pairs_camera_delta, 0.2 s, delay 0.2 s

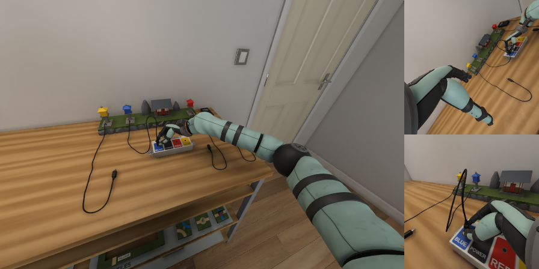R -173 29 543, -68 73 3, -55 -53 65, 4, tips 12 29 104, 13 53 107, 6 38 53. L -354 -37 173, -6 80 60, 10 60 -79, 81, tips 13 10 103, 18 -89 104, 3 -90 105. Base. Camera 407, 6 -80 -59

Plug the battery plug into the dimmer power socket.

R: position x=+25 y=-26 z=-2 rotation rx=+2.2 ry=-0.6 rz=-1.5 grip=+8 thumb thumb_x=+1 thumb_y=-6 thumb_z=+1 index index_x=+0 index_y=+5 index_z=-1 middle middle_x=+0 middle_y=-2 middle_z=+7 | L: position x=+0 y=+0 z=+0 | base forward=+0 left=+0 turn_left=+0.0
